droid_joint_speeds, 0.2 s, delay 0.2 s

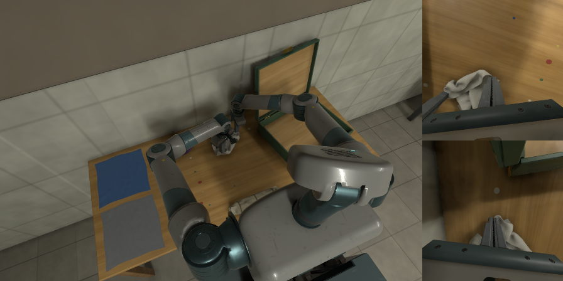R joints 71 20 -99 61 81 -68 -40, 716 -170 26, 1 0 -100, -99 11 -1, 2. L joints 69 11 -94 83 70 -80 100, 592 -20 71, 0 0 -100, -43 90 0, 2. Torso joints 841. Base. Camera 5 231 1168, 51 -17 -84, -37 -93 -4

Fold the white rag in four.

[0.22, 0.27, 0.06, 0.59, 0.00, -0.21, 0.29, 0.98, 0.18, 0.12, 0.10, 0.33, 0.09, -0.19, 0.30, 0.98, -0.001, 0.000, 0.000, 0.00]
